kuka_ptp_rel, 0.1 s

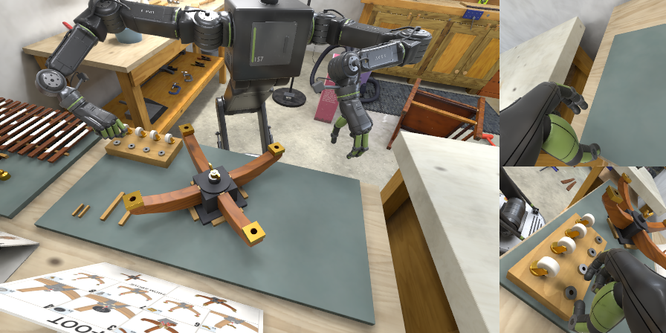R joints 72 110 -100 79 140 -77 -115, 185 -591 835, 0 0 -100, 40 92 0, 19, tips 17 23 106, 17 71 108, 6 43 74, -10 40 66, -22 39 59. L joints 96 32 -95 111 57 -89 95, 501 101 943, 0 0 -100, -97 -26 0, 56, tips 15 -12 125, 24 -82 125, 7 -83 125, -10 -40 66, -21 -39 59. Torso joints 370. Base. Camera 922 -345 1385, -65 24 -72, 28 96 7

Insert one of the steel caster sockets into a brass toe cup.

R: PTP_REL {A1 0.10, A2 -0.41, A3 -1.48, A4 -0.22, A5 0.59, A6 0.99, A7 -0.97}
R: GRIP(19.1)
L: GRIP(55.7)
